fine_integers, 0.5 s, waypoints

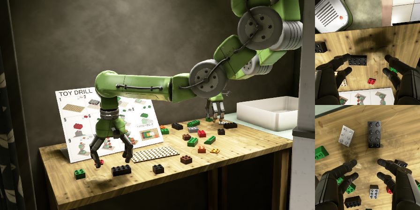R 434 -405 56, 0 0 -100, -79 62 0, 47, tips 18 -32 147, 18 31 147, -18 31 147, -18 -32 147. L 450 299 68, 11 -7 -99, 52 85 0, 80, tips 18 48 147, 18 -47 146, -18 -47 146, -18 48 146. Base. Camera -233 901 427, 61 -77 -20, -79 -62 -4
43404,-40513,5618,-13773,28228,-4,4748,1842,-3203,14675,1842,3145,14686,-1842,3145,14686,-1842,-3162,14685,45010,29890,6812,8131,29062,-523,7982,1842,4832,14668,1842,-4750,14649,-1842,-4748,14649,-1842,4750,14649,0,0,0

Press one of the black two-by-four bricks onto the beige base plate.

36918,-45617,5564,-14017,28112,-66,4774,1842,-3203,14680,1842,3153,14684,-1842,3153,14684,-1842,-3161,14684,44993,29892,6822,8130,29060,-524,8018,1842,4840,14665,1842,-4770,14647,-1842,-4769,14647,-1842,4770,14647,16,5,1
